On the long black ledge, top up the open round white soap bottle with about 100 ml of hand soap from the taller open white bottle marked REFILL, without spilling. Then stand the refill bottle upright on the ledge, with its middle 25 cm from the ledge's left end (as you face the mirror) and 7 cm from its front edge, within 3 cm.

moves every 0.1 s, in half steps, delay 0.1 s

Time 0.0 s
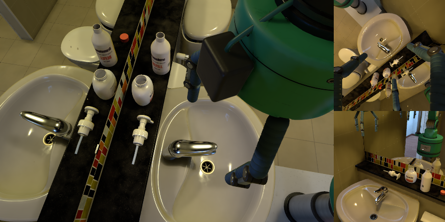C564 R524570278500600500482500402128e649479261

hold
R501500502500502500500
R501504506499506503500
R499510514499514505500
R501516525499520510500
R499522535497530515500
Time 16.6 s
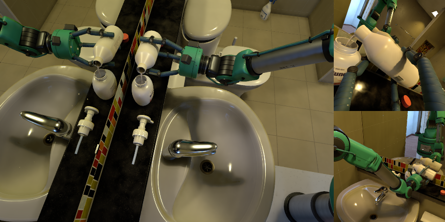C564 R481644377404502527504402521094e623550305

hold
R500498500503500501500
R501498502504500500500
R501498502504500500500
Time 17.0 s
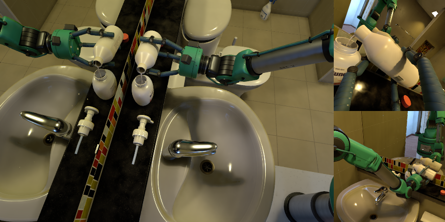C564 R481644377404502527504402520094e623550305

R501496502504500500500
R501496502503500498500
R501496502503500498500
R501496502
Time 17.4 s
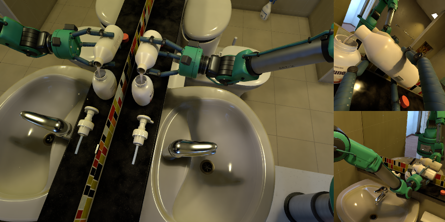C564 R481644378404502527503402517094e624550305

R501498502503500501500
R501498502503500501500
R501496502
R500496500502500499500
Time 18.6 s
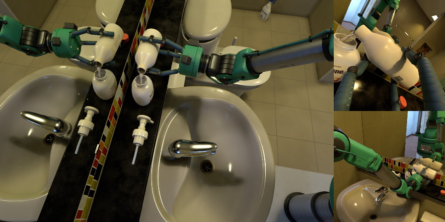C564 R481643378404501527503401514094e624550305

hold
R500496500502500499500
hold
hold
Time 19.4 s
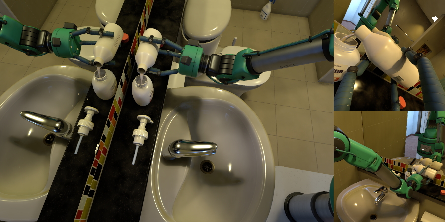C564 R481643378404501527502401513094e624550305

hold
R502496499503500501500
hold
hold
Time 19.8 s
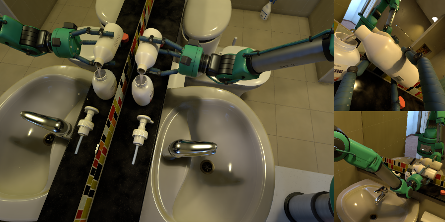C564 R481643378404501527502401511094e624550305

hold
R500498500
hold
R500498500502500499500
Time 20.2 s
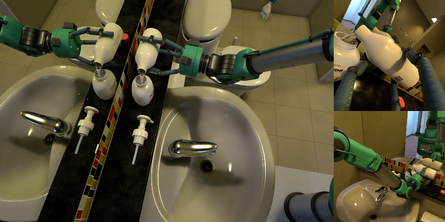C564 R481643378404501527502401511094e624550305

hold
hold
R500496500
R500496500502500499500
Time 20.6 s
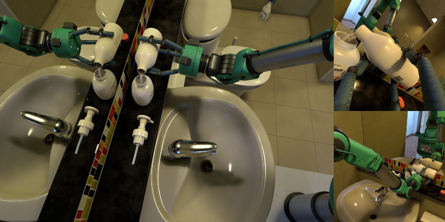C564 R481643378404501527502401510094e624550305

hold
Re503508498
R500498500501500502500
hold
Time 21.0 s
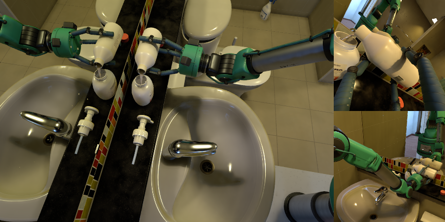C564 R481643378404501527501400509094e624550305

R502498499502500499500
hold
hold
hold
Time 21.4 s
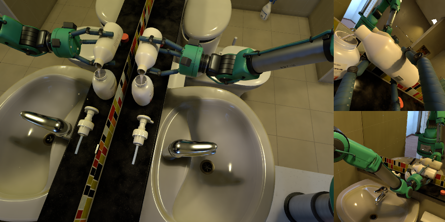C564 R481643378404501527501400508094e624550305

R500496500503500501500
hold
R500498500500500500500
R500500500496500500500
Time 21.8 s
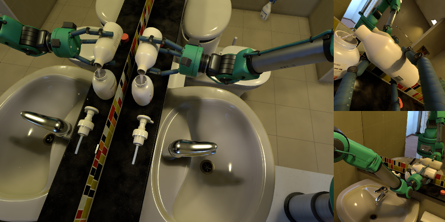C564 R481642378404501527501400507094e624551305

R499502498494500501500
R501504497488500503500
R501506497481500504500
R500504496475500505500
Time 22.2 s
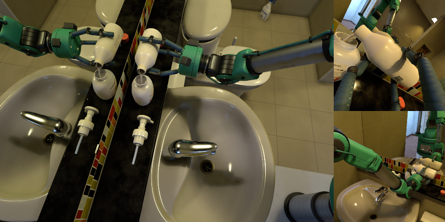C564 R481643378404501527503401514094e624550305

R499502494471500505500
R499498494471500505500
R501496497477500504500
R500498500483500503500
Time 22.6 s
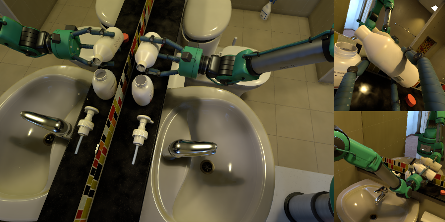C564 R481644377404503526506405532094e623549305

R500496500489500502500
hold
R500498500498500501500
hold
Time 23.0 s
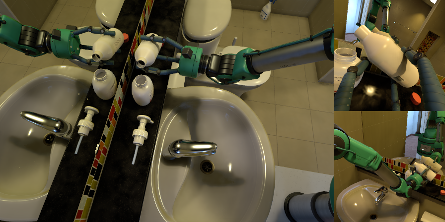C564 R481644377404504526508409540094e623548305

hold
R502496499
hold
hold
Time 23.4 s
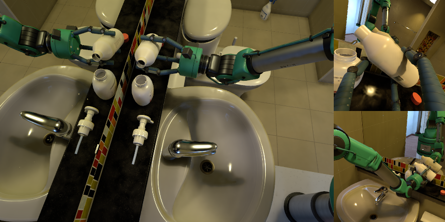C564 R481644377404503526508409541094e623549305

R499498498497500499500
R499496498491500501500
R499492494483500503500
R499488491477500504500
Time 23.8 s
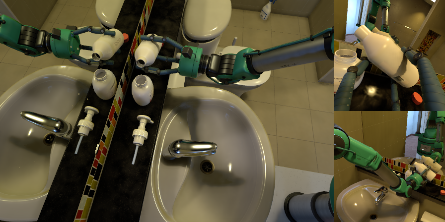C564 R481643376404504526508410544094e623548305

R499484487471500505500
R497478483465500507500
R495472480465500507500
R495468475465498507500
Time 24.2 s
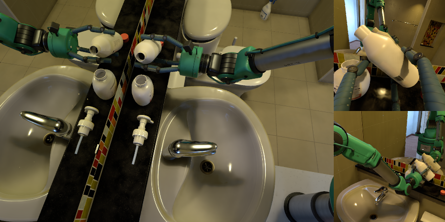C564 R481641374403505525512422562094e624544303

R496464472465498507500
R494458469465498507500
R493452465465498507500
R493454460464496505500
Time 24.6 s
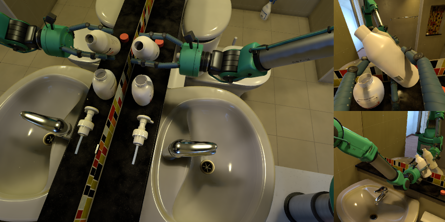C564 R479634368403507523515442580094e625538300

R489452458464494505500
R489452453464494505500
R490456443464494505500e513470474
R489462433464492505500e513476471
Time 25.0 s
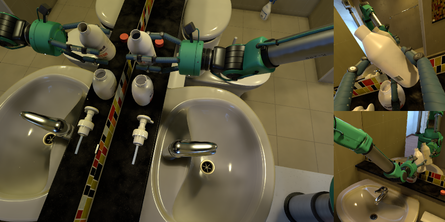C564 R477624359402509518514466593094e628530296

R488470415466490506500
R484474405470490504500
R485484398479490503500
R484492396487488501500
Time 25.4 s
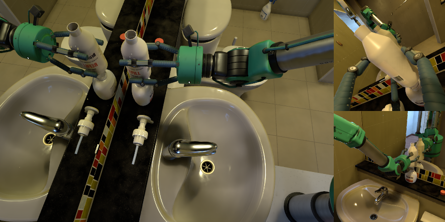C564 R475618342401509510509491599094e630525289

R485502395493486500500
R485504395496486500500
R485508395498488501500
R484514396498488501500
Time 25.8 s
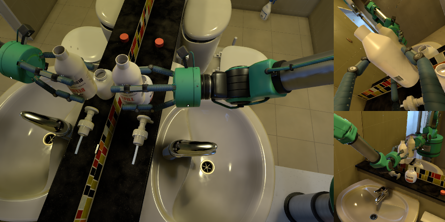C564 R472617321400509502501499600094e630522282

R485518398500488500500
R486524400500488500500
R485532402500488500500
R485540407500490500500
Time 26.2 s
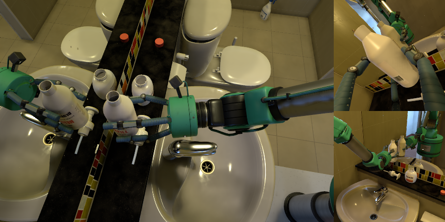C564 R468622299401509494494500600094e627524276

R487548410500490500500
R488552415500492500500
R490558427500494500500
R491560441500494500500
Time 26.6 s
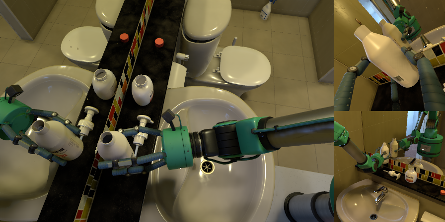C564 R465631280401509488488500599094e621529271

R496556458
R497550471
R499546482
R498540489
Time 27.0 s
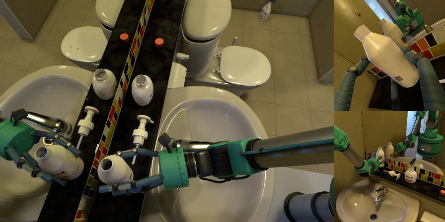C564 R464643270401509485485500599094e614536268

R499532494
R502528496
R502524499
R500520500
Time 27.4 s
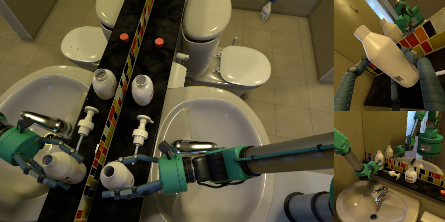C564 R463651269402509485485500599094e611541268

R500514500
R500510500
hold
hold
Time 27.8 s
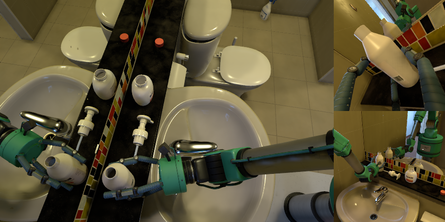C564 R463654269401509485485500599094e609544268

R502504499500500500514
R500504500500500500508
Re507506496
hold
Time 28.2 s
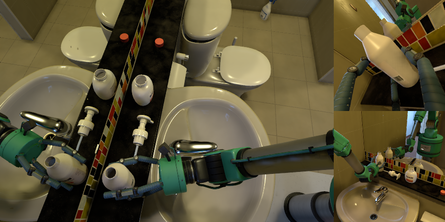C564 R463654269401509485485500599094e609544268

hold
hold
hold
hold
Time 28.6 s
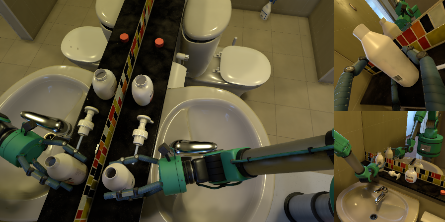C564 R463655269401509485485500599102e609544268

R502498499500500500513
R502496499
R502494499500500500515
R501492497
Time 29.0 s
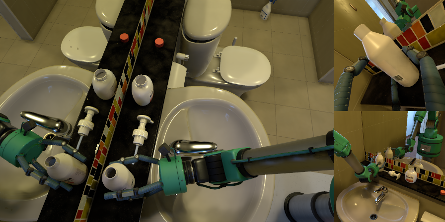C564 R463654269401509485485500599112e610544268

R503492498
R512496500
R525498504
R542494505
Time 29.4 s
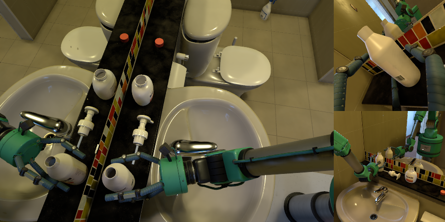C564 R464654268401509485485500599117e611543268

R559486510500500500505
R577480513
R587474514500500500511
R589468513
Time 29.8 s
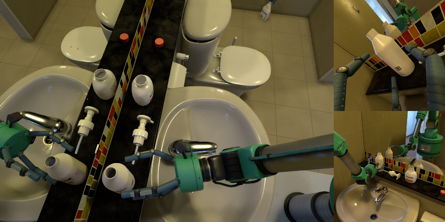C564 R476651270401509485485500599121e618537268

R578466510e564460502
R563468510e559470498
R546474508e543480498
R528482505e525486499
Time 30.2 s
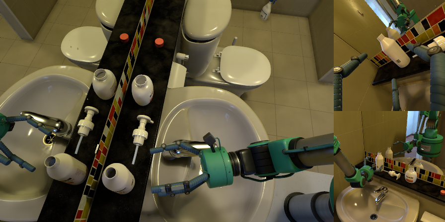C564 R493645273401509486486500599128e631529269

R515492503
hold
hold
hold
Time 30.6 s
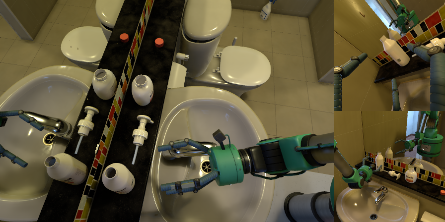C564 R497643273402509485485500599128e635527269

hold
R500498500
hold
hold
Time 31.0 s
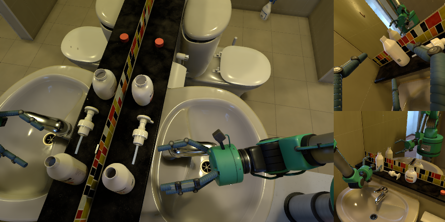C564 R497642273402509485485500599128e635527269

hold
hold
hold
hold
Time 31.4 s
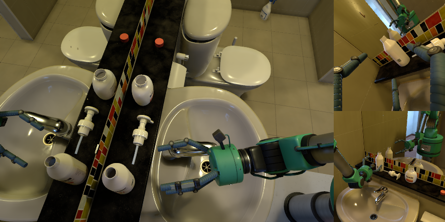C564 R497642273402509485485500599128e635527269

hold
hold
hold
hold
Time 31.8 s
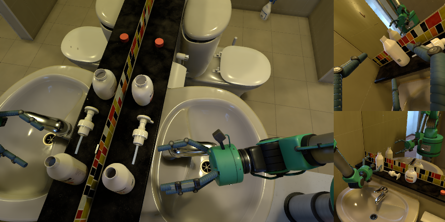C564 R497642273402509485485500599128e635527269

hold
hold
hold
hold
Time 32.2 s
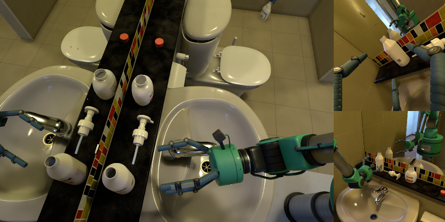C564 R497642273402509485485500599128e635527269

done
